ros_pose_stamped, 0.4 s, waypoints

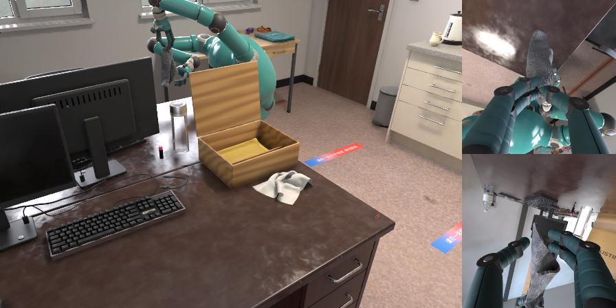R 478 70 174, 85 49 -19, -52 80 -30, 29, tips 0 -23 146, 12 22 147, -12 22 147. L 530 145 378, -21 -11 -97, 46 -89 1, 0, tips 0 8 145, 12 -3 146, -12 -3 147. Base. Camera 1264 1796 810, -48 -71 -51, -83 56 1
right_pose: {position: {x: 0.4780, y: 0.0697, z: 0.1735}, orientation: {x: -0.310, y: 0.706, z: 0.067, w: 0.633}}
right_gripper: {position: 0.0289}
right_thumb: {thumb_x: 0.0000, thumb_y: -0.0235, thumb_z: 0.1456}
right_index: {index_x: 0.0115, index_y: 0.0225, index_z: 0.1468}
right_middle: {middle_x: -0.0115, middle_y: 0.0225, middle_z: 0.1469}
left_pose: {position: {x: 0.5301, y: 0.1450, z: 0.3781}, orientation: {x: 0.965, y: 0.234, z: -0.117, w: 0.031}}
left_gripper: {position: 0.0000}
left_thumb: {thumb_x: 0.0000, thumb_y: 0.0081, thumb_z: 0.1450}
left_index: {index_x: 0.0115, index_y: -0.0033, index_z: 0.1462}
left_middle: {middle_x: -0.0115, middle_y: -0.0034, middle_z: 0.1465}
base: {forward: 0.0000, left: 0.0000, turn_left: 0.000}

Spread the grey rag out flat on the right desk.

right_pose: {position: {x: 0.5047, y: 0.0786, z: 0.1642}, orientation: {x: -0.310, y: 0.706, z: 0.067, w: 0.633}}
right_gripper: {position: 0.0288}
right_thumb: {thumb_x: 0.0000, thumb_y: -0.0237, thumb_z: 0.1456}
right_index: {index_x: 0.0115, index_y: 0.0231, index_z: 0.1468}
right_middle: {middle_x: -0.0115, middle_y: 0.0226, middle_z: 0.1469}
left_pose: {position: {x: 0.5303, y: 0.1451, z: 0.3781}, orientation: {x: 0.965, y: 0.234, z: -0.117, w: 0.031}}
left_thumb: {thumb_x: 0.0000, thumb_y: -0.0067, thumb_z: 0.1377}
left_index: {index_x: 0.0115, index_y: 0.0083, index_z: 0.1404}
left_middle: {middle_x: -0.0115, middle_y: 0.0093, middle_z: 0.1406}
